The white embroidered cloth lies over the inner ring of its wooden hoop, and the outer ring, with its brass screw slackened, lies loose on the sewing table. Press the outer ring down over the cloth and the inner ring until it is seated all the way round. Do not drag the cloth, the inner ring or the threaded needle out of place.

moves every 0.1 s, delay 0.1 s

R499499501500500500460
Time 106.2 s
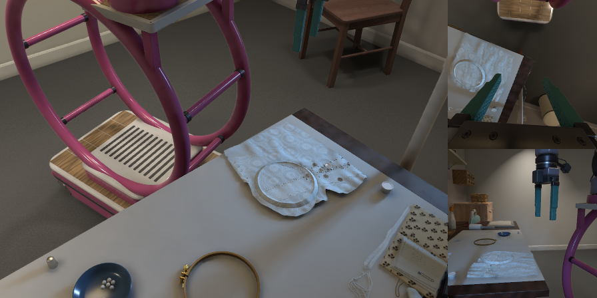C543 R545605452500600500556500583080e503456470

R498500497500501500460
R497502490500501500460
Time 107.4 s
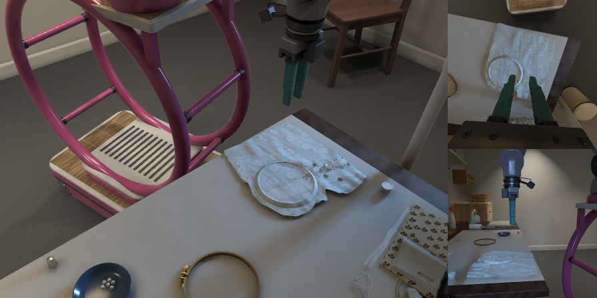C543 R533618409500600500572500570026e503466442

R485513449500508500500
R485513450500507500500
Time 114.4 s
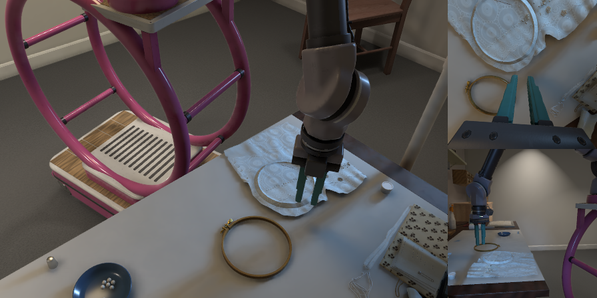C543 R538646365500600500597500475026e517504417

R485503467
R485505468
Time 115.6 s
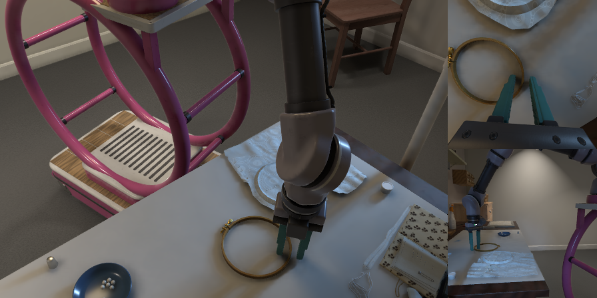C543 R530659346500600500597500476026e512520405

R499498501500500499474
hold
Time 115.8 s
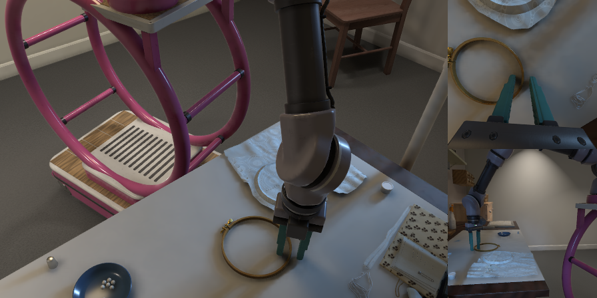C543 R530659346500600500597500476026e511520405

hold
R501498502
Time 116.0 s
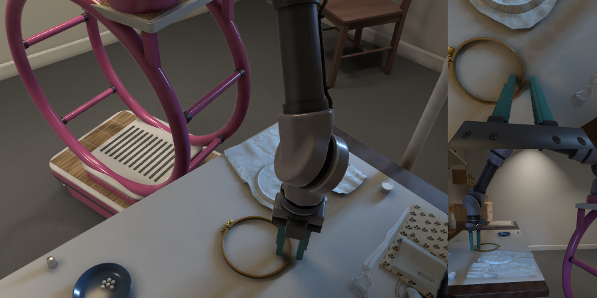C543 R530659346500600500597500476026e511520405

hold
hold
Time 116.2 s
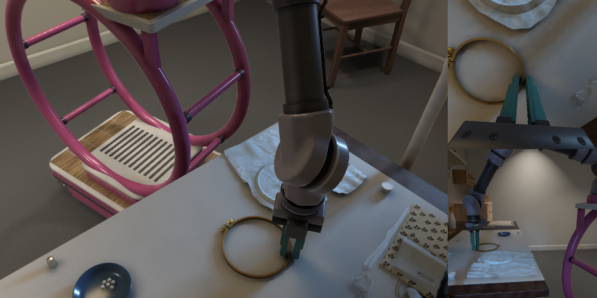C543 R530659346500600500597500476002e511520405

hold
hold
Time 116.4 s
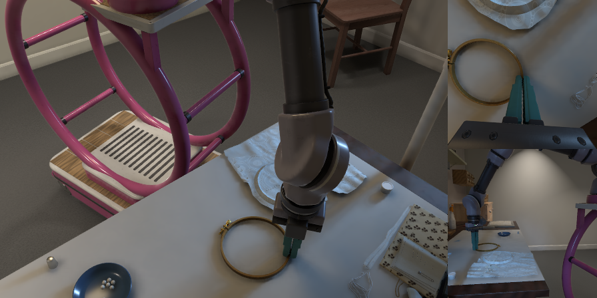C543 R530659346500600500597500476002e511520405

R500493503
R502486505499502500500
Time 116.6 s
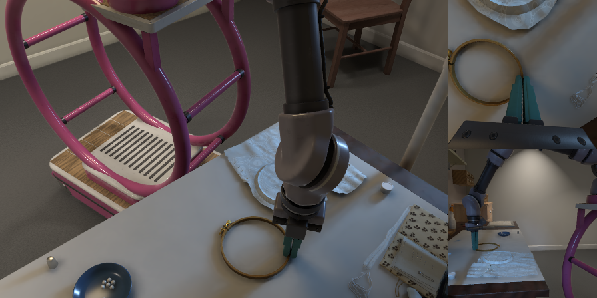C543 R530658346500600500597500476002e511519405

R506476512499507500500
R510472521500512501500
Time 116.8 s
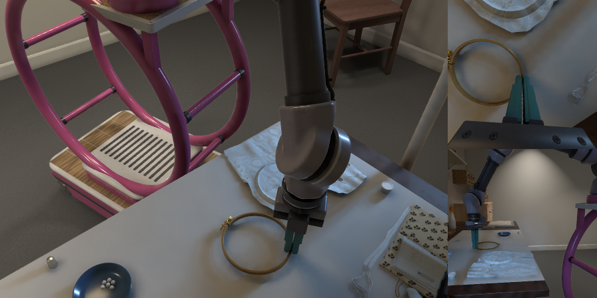C543 R531655347501600500597499474002e511517406

R517476532500514501500
R522485542500515500500
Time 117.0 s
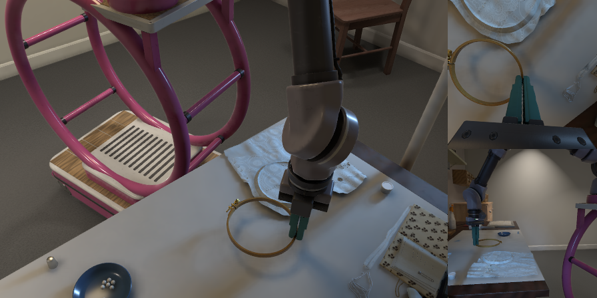C543 R535649354500600500593500462002e516509413

R524494546500515500500
R524501545501515500500
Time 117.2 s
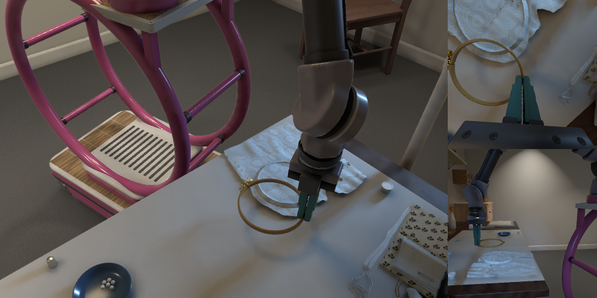C543 R539647364500600499588499452002e521506420

R521505540500515501500
R516505532500514501500
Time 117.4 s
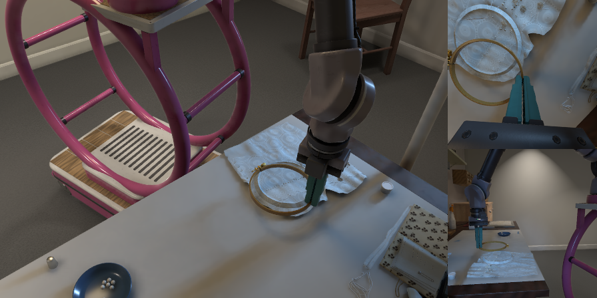C543 R544649372500600500582500442002e526506426

R511505522500512500500
R507503514500510500500
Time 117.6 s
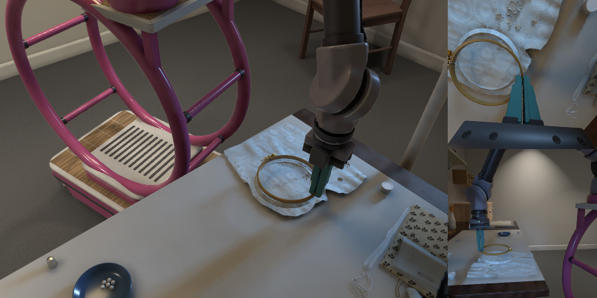C543 R547650377499600500576500435002e529506430

R503501507500506500500
hold
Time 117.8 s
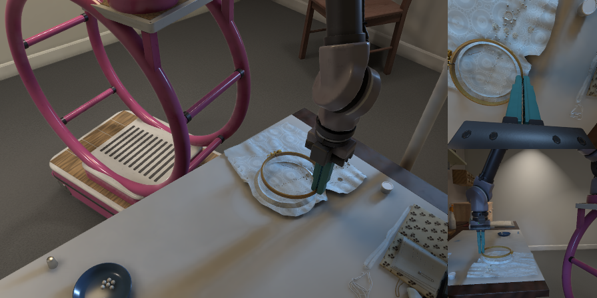C543 R548651379499600500573500431002e530507431

hold
R500498501
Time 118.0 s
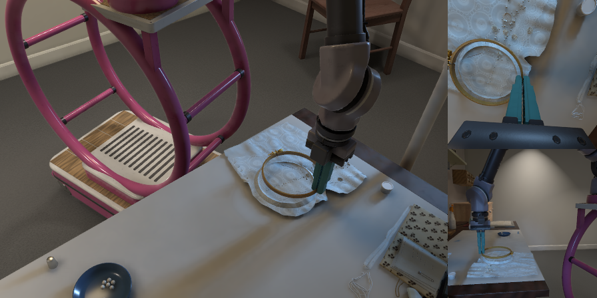C543 R548651379499600500572500431002e530507431

R499499501
R497501501
R494504500
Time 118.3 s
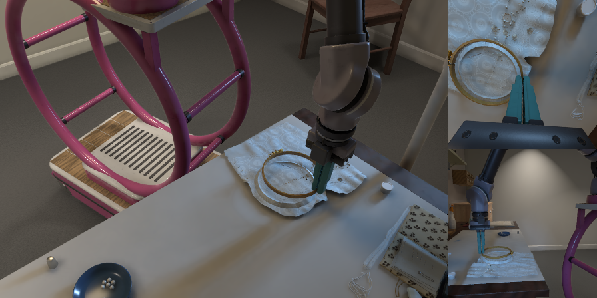C543 R547651379499600500572500431002e530507431

R493507500500500499500
R493509500
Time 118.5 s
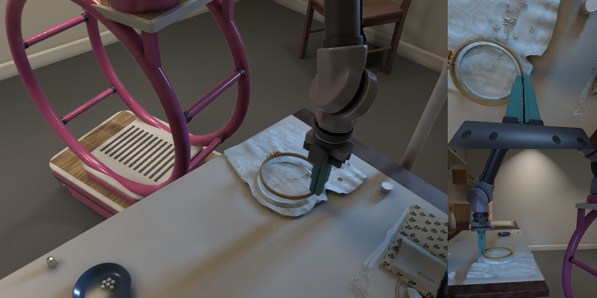C543 R546653379500600500572500431002e529508429

R496508501
R498506501
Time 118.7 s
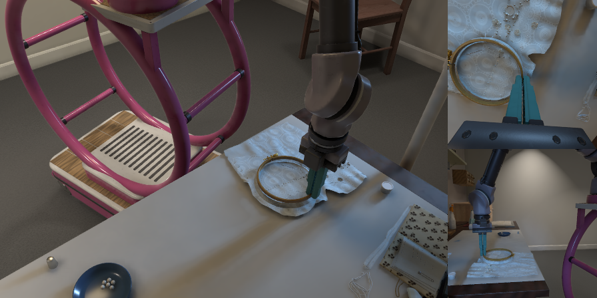C543 R545655379500600500572500431002e529509428

R499504501
R499502501500500500511
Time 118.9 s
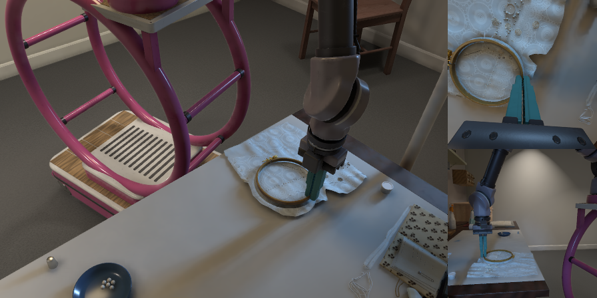C543 R545657379500600500572500431002e529510427

hold
hold
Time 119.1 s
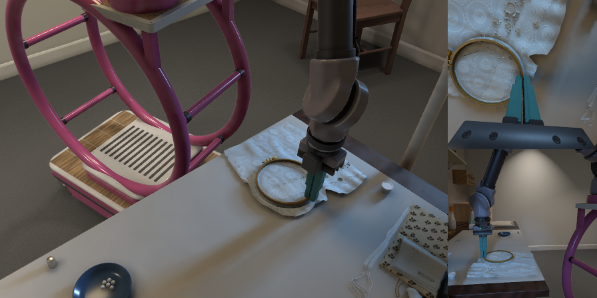C543 R545657379500600500572500431002e529510427

hold
hold
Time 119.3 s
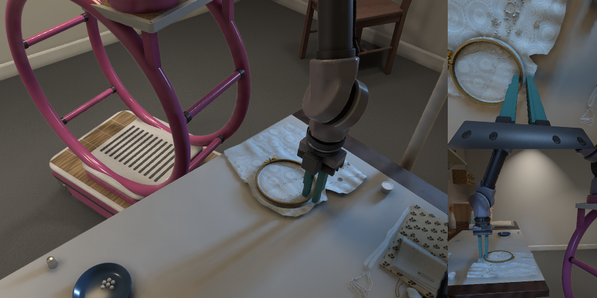C543 R545657379500600500572500431013e529510427

hold
R500495501502500497500
R500491501505501495500
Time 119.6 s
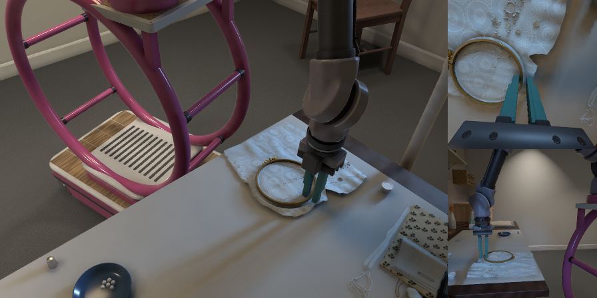C543 R545656379501600501572500431013e527509426

R499486502509501491500
R500484505512501488540
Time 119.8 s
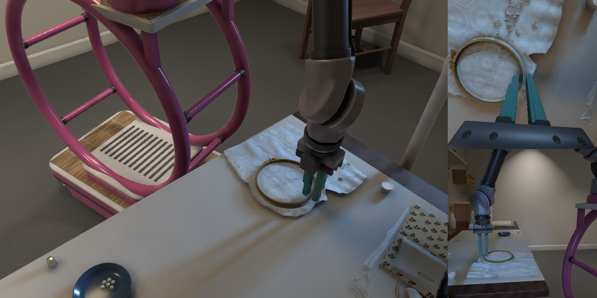C543 R545654379507599507572500430013e522507421

R498486509514501486540
R499492515514501486540
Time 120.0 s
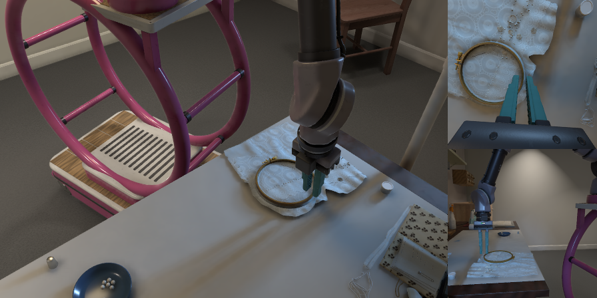C543 R545651381517597517571500430020e513505413

R499496517514501486540
R499498518514501485518
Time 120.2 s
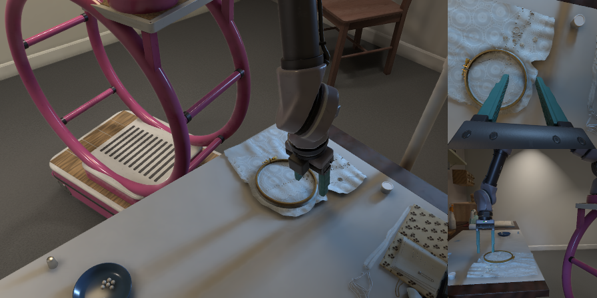C543 R545651384527593526571500429053e505505406

R499498518515502485500
R498498518515502485500
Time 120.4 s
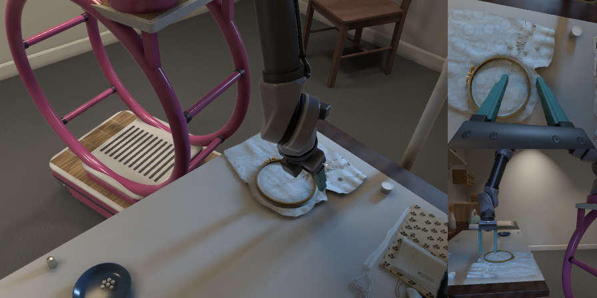C543 R544651388537586535570500428054e496508399

R499498517514501485500
R499498517513501485500
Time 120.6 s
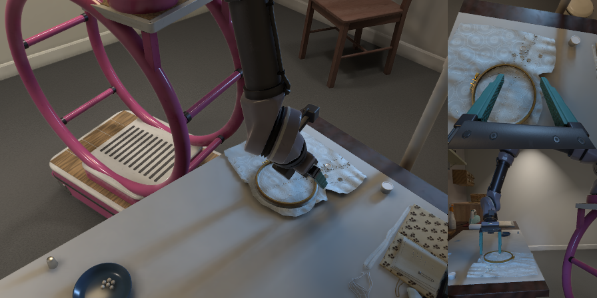C543 R544650391546578543569500428069e488512394

R499499516514501485500
R498500514514502485500
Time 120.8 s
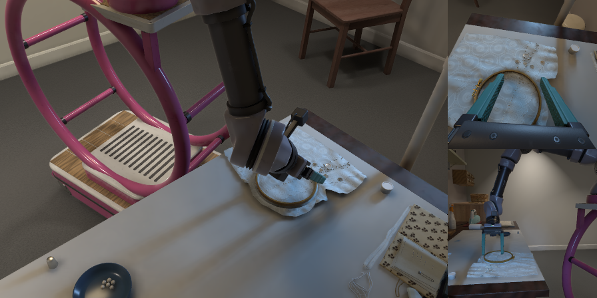C543 R544650394554567550568500427069e481518389

R498501512514502485500
R499501510513501485500
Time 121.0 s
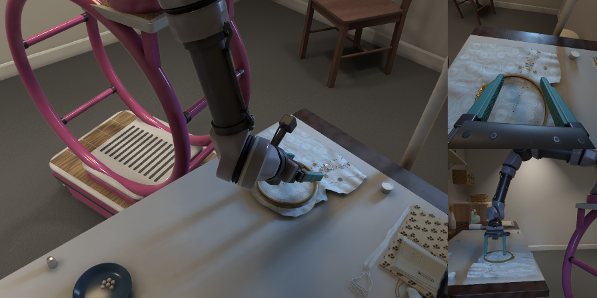C543 R544651396562556556567500426069e474526385

R498502508513501485500
R498502506512501486500
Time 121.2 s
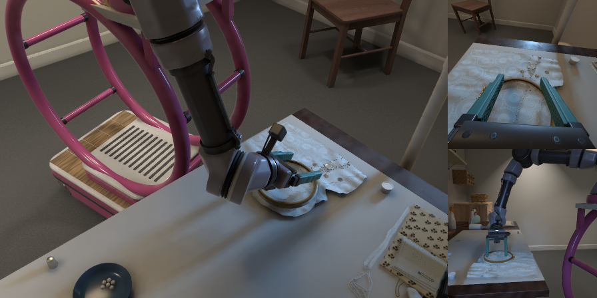C543 R544651398566546559567500426069e471530384

R499502504510501489500
R500501503507501492500
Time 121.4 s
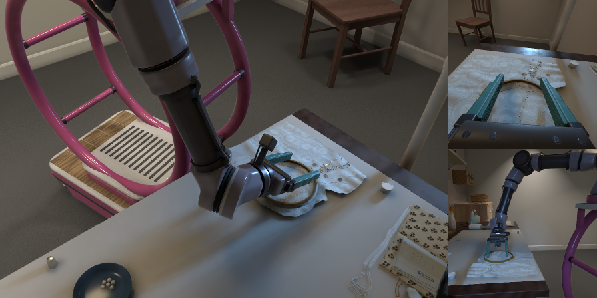C543 R543652399571533563566500425069e464543381

hold
R499499501
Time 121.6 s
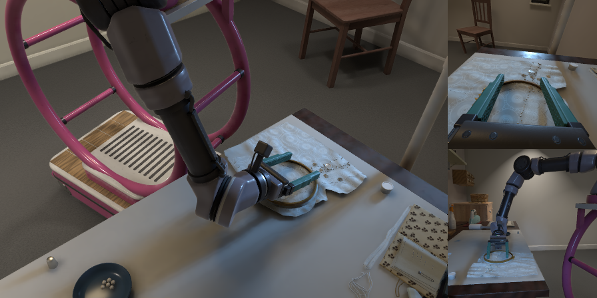C543 R543652399572528563566500425069e462546381

hold
hold
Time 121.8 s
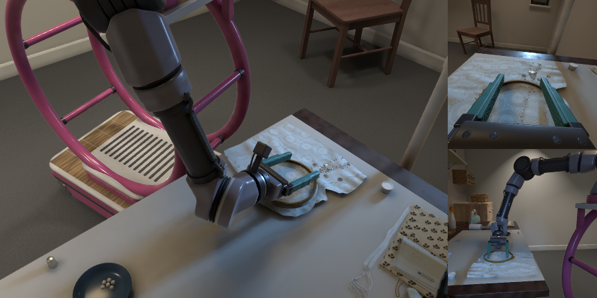C543 R543652399572528563566500425069e462546381

R500501501
R500504502501500500500
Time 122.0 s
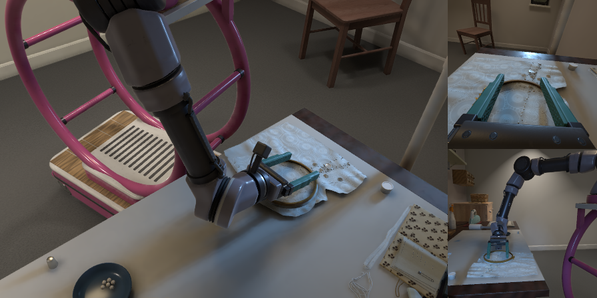C543 R543653399572528563566500425069e462546381

R500505502
R500505501500500499500
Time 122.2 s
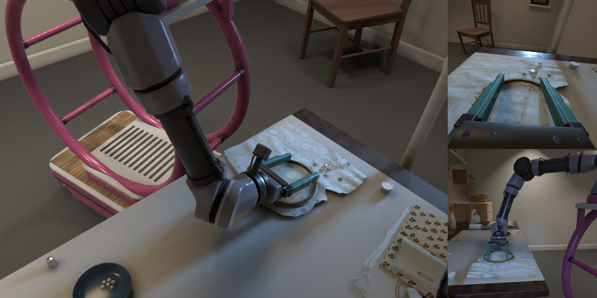C543 R543654399572527563566500425069e463548381

R499505502
R499505502
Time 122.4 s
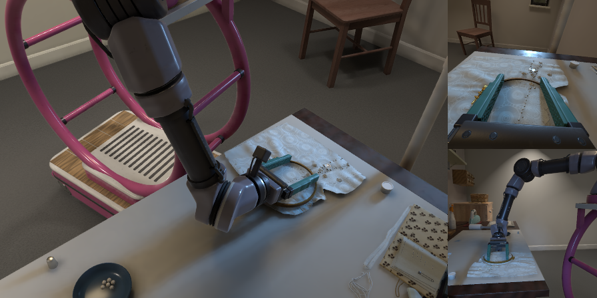C543 R543655399573527563566500425069e463549381

R498506502
R498508502501500499500
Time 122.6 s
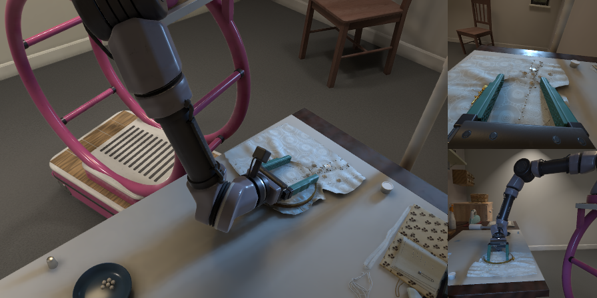C543 R543655399572528563566500425069e463549381

R498509503
R498510503
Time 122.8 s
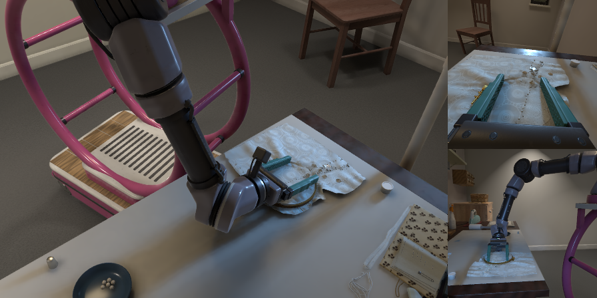C543 R543656399572528563566500425069e463549381

R498510503502500498500
hold
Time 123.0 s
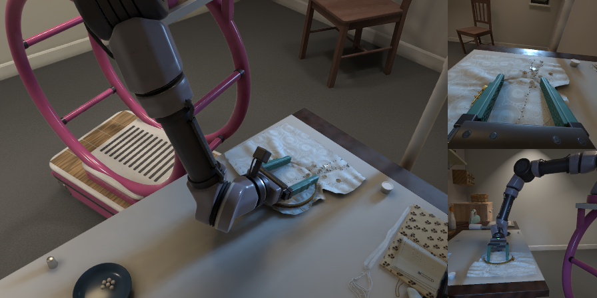C543 R543656399572528563566500425069e463549381

hold
hold
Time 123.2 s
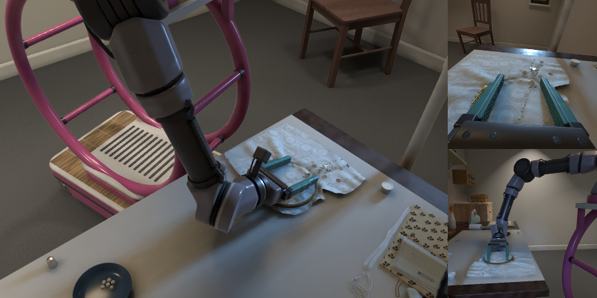C543 R543656399572528563566500425069e463549381

hold
R498502502501500499500
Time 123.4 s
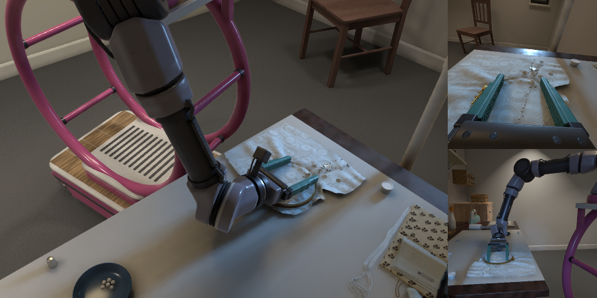C543 R543656399572528563566500425069e463549381

R499494501
R500483501500500499500
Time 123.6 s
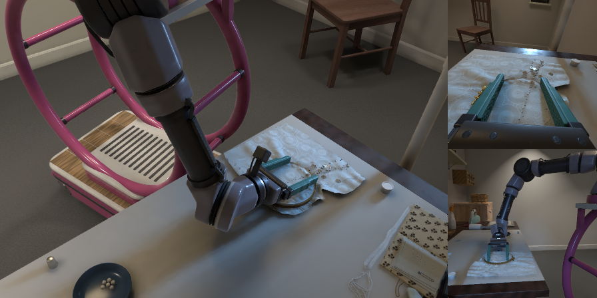C543 R543655399572529563566500425069e463549381

R499472500499500501511
R490464493495500506500
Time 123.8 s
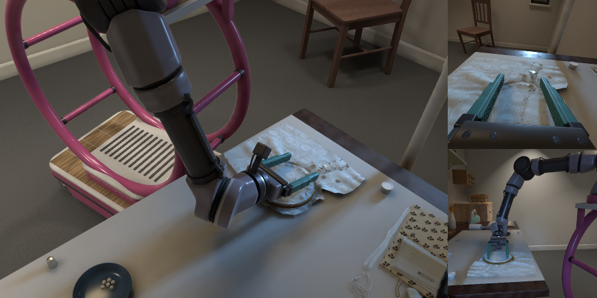C543 R543650399572530563566500425069e462542381

R481462485491500510500
R477468481490500511500
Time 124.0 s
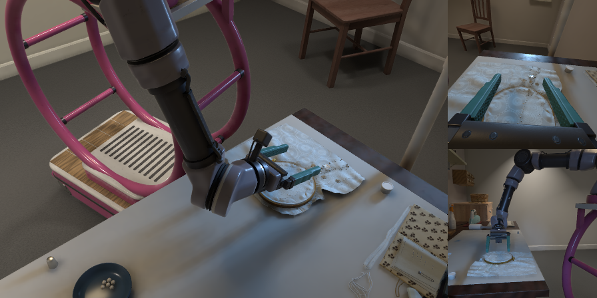C543 R540644396570536561566500425080e462536381

R477478482490500512500
R482487486491499511500
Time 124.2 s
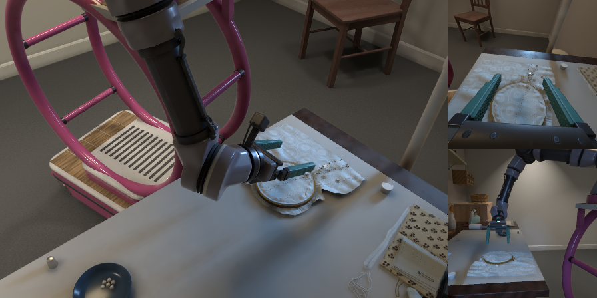C543 R534637391566549557565500424080e463518385

R489492491492499509500
R494497496495500506500
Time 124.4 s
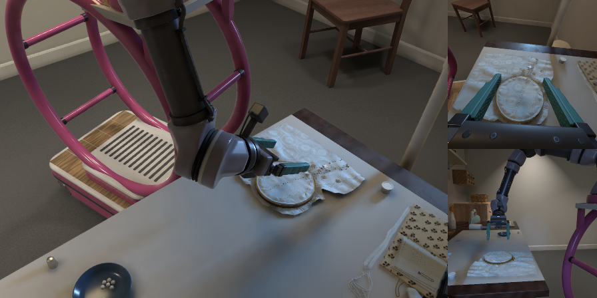C543 R531636389562557554566500425080e465512387

hold
hold
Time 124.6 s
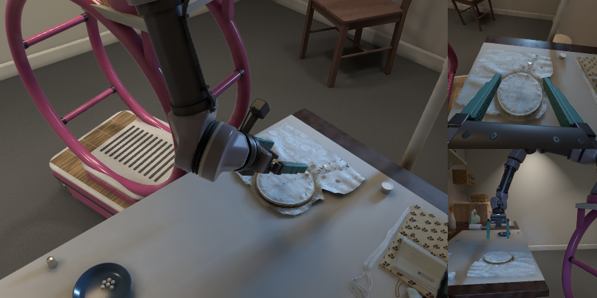C543 R531636388561559553566500425080e466510388

R500498501
hold
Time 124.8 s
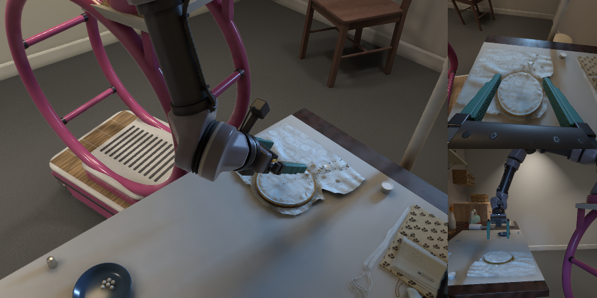C543 R531636388561559553566500425080e466510388

hold
hold
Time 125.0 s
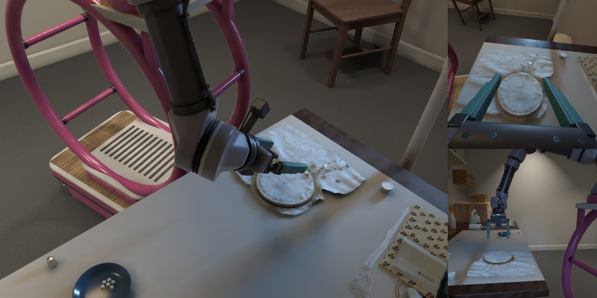C543 R531636388561559553566500425080e466510388

hold
hold
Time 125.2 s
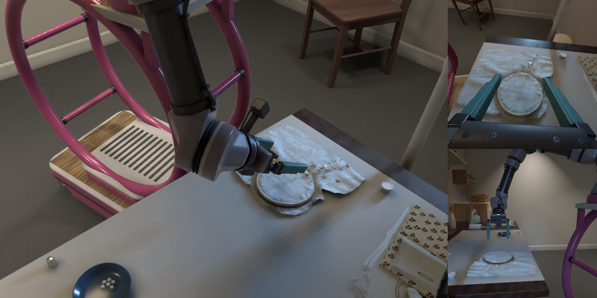C543 R531636388561559553566500425080e466510388

hold
hold
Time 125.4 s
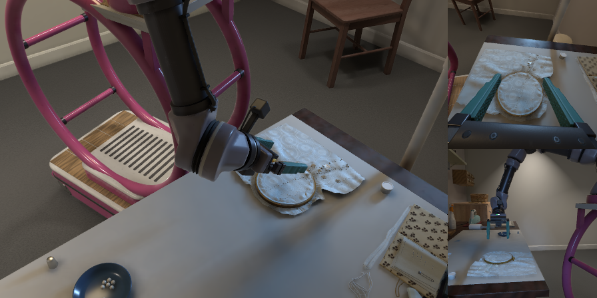C543 R531636388561559553566500425080e466510388

done
